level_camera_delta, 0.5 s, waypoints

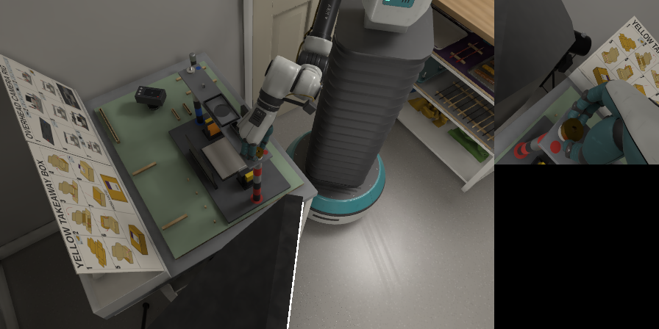R 22 839 561, 1 100 -1, -67 0 -75, 24, tips 13 28 124, 24 67 125, 6 66 124, -10 40 59, -21 40 53. Base. Camera 1948, -1 85 53, 100 1 0

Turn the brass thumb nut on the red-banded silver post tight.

R500499499502586501486t501504500i500498500m500498500r500501498l500502498 B500500500
